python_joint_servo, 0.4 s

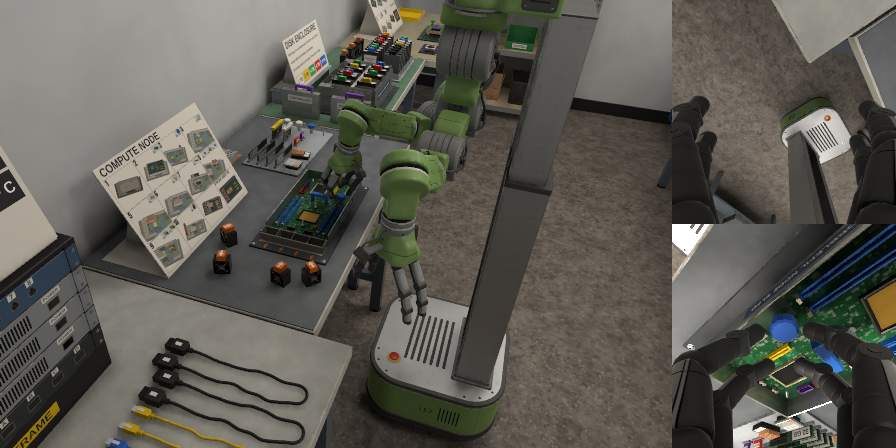R joints -53 5 24 82 110 143 120, 377 114 58, 17 -13 -98, 62 79 0, 33, tips 18 -24 146, 18 25 146, -18 17 145, -18 -17 144. L joints 85 -17 84 49 67 -156 126, 115 607 179, 0 0 -100, 81 -58 0, 126, tips 18 74 147, 18 -74 147, -18 -74 147, -18 74 147. Torso joints 740. Base. Camera -8 1360 863, 24 -78 -58, -94 -33 4
right.servo_j([-0.933, 0.092, 0.410, 1.433, 1.924, 2.504, 2.099])
right.gripper.move(0.033)
right.move_thumb(0.018, -0.024, 0.146)
right.move_index(0.018, 0.025, 0.146)
right.move_middle(-0.018, 0.017, 0.145)
right.move_ring(-0.018, -0.017, 0.144)
left.servo_j([1.490, -0.300, 1.462, 0.857, 1.170, -2.719, 2.197])
left.gripper.move(0.126)
left.move_thumb(0.018, 0.074, 0.147)
left.move_index(0.018, -0.074, 0.147)
left.move_middle(-0.018, -0.074, 0.147)
left.move_ring(-0.018, 0.074, 0.147)
torso.move(0.740)
base.move(0.000, 0.000, 0.000)

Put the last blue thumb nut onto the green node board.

right.gripper.move(0.031)
right.move_thumb(0.018, -0.024, 0.147)
right.move_index(0.018, 0.023, 0.146)
right.move_middle(-0.018, 0.023, 0.147)
right.move_ring(-0.018, -0.023, 0.146)
